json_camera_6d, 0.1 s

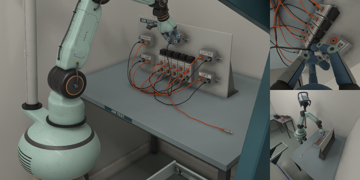R 191 -244 1716, 35 67 65, 63 -69 37, 18, tips 0 28 101, 8 -9 138, -8 -8 138. Base. Camera 778, -4 -90 -43
{"arm": {"position": [0.191, -0.244, 1.716], "rotation": [-0.692, -0.281, 0.665, 0.630, -0.685, 0.366], "gripper": 0.018, "thumb": [0.000, 0.028, 0.101], "index": [0.008, -0.009, 0.138], "middle": [-0.008, -0.008, 0.138]}, "base": [0.000, 0.000, 0.000]}

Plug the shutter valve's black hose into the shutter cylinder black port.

{"arm": {"position": [0.201, -0.247, 1.724], "rotation": [-0.692, -0.281, 0.665, 0.628, -0.688, 0.363], "gripper": 0.006, "thumb": [0.000, 0.028, 0.100], "index": [-0.004, -0.004, 0.134], "middle": [0.003, -0.003, 0.135]}, "base": [0.000, 0.000, 0.000]}
